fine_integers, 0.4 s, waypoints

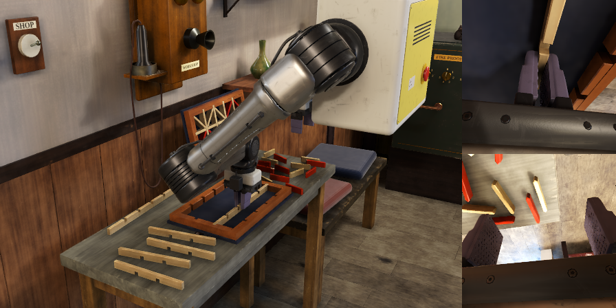R 371 -470 133, 0 0 -100, 0 -100 0, 94. L 350 -14 27, 0 0 -100, -100 -1 0, 8. Camera -315 1119 668, 49 -80 -35, -85 -53 -1
37065,-46970,13311,31406,8,4,9400,35025,-1449,2709,-22270,22141,-66,779

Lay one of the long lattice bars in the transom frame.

37049,-46983,13306,31405,8,2,9400,35009,-1440,2609,-22352,22058,-66,3179
